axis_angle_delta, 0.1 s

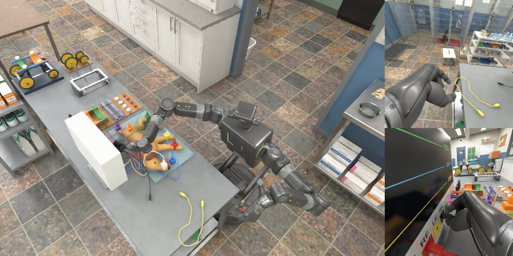R 727 -446 140, 72 -23 -66, -7 -96 26, 0, tips 8 38 123, 18 58 126, 7 45 63, -10 43 55, -22 42 50. L 500 299 253, 24 -63 -74, -94 -34 -1, 15, tips 15 -26 124, 15 -68 126, 6 -43 74, -10 -40 66, -21 -39 59. Base. Camera 1034 493 1446, -47 -45 -76, -73 68 5

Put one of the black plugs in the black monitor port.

right position: -0.1 0.1 0.0; thumb: 0.0 -0.1 0.0; index: -0.2 0.1 0.0; middle: 0.0 0.0 0.0; ring: 0.0 0.0 0.1; little: 0.0 0.0 0.0
left position: 0.0 0.0 0.0; gripper: 1.5; thumb: 0.0 0.0 0.0; index: 0.0 0.1 0.0; middle: 0.0 0.0 -0.1; ring: 0.0 0.0 0.0; little: 0.0 0.0 0.0
base: 0.0 0.0 0.0
